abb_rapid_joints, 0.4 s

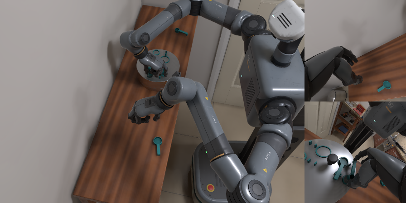R joints 71 58 -61 96 124 -105 -104, 488 -163 104, 0 0 -100, -95 31 0, 45, tips 17 7 124, 28 92 125, 6 45 64, -14 42 56. L joints 70 81 -47 135 72 -86 71, 519 166 256, 0 2 -100, -100 -1 0, 47, tips 17 -15 123, 26 -78 124, 6 -78 124, -13 -41 66. Torso joints 645. Base. Camera 492 737 1209, 1 -56 -83, -100 -1 0
T_ROB_R: MoveAbsJ [71.2,58.1,-61.1,96.3,123.8,-105.2,-104.2], vmax, fine, tool0;
T_ROB_R: g_MoveTo 44.8;
T_ROB_R: Set_thumb [16.7,7.1,123.6];
T_ROB_R: Set_index [27.7,91.8,125.4];
T_ROB_R: Set_middle [5.6,45.1,63.5];
T_ROB_R: Set_ring [-13.5,42.3,56.2];
T_ROB_L: MoveAbsJ [69.6,81.3,-47.1,134.8,71.8,-85.7,70.6], vmax, fine, tool0;
T_ROB_L: g_MoveTo 47.0;
T_ROB_L: Set_thumb [16.8,-14.9,123.2];
T_ROB_L: Set_index [26.4,-78.3,124.5];
T_ROB_L: Set_middle [5.6,-78.5,124.5];
T_ROB_L: Set_ring [-13.2,-40.8,66.2];
Set_torso [645.0];
Set_base [0.0,0.0,0.0];

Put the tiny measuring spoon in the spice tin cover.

T_ROB_R: MoveAbsJ [70.8,58.5,-60.9,95.6,123.7,-104.5,-103.3], vmax, fine, tool0;
T_ROB_R: g_MoveTo 29.5;
T_ROB_R: Set_thumb [18.0,17.0,123.6];
T_ROB_R: Set_index [26.7,82.2,125.3];
T_ROB_R: Set_middle [5.6,45.1,63.6];
T_ROB_R: Set_ring [-13.4,42.4,56.1];
T_ROB_L: Set_thumb [16.9,-14.8,123.2];
T_ROB_L: Set_index [26.3,-78.4,124.4];
T_ROB_L: Set_middle [5.6,-78.2,124.4];
T_ROB_L: Set_ring [-13.2,-40.7,66.3];
